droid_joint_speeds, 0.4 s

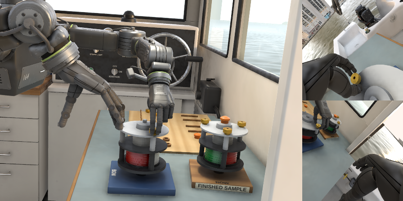R joints 135 100 -115 111 95 -73 -7, 423 -440 268, 0 1 -100, 94 34 0, 81, tips 13 -10 103, 18 89 104, 3 90 105, -11 90 102, -24 88 86. L joints 89 8 -92 79 93 -50 -7, 514 -143 175, 1 0 -100, -23 97 -1, 29, tips 13 -19 104, 20 -61 105, 5 -60 105, -8 -34 50, -18 -34 45. Torso joints 774. Base. Camera 596 -1068 467, -10 97 -23, 99 12 7

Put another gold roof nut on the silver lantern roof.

[0.00, 0.00, 0.00, 0.00, 0.00, 0.00, 0.01, 0.00, 0.000, 0.000, 0.000, 0.000, 0.000, 0.000, 0.000, 0.000, 0.000, 0.000, 0.000, 0.000, 0.000, 0.000, 0.000, 0.09, 0.36, 0.00, 0.33, -0.08, -0.03, 0.26, 0.60, 0.000, 0.004, 0.001, 0.000, -0.004, 0.000, 0.000, -0.006, -0.001, 0.000, -0.003, 0.006, 0.000, 0.000, 0.006, 0.000, 0.000, 0.000, 0.000]
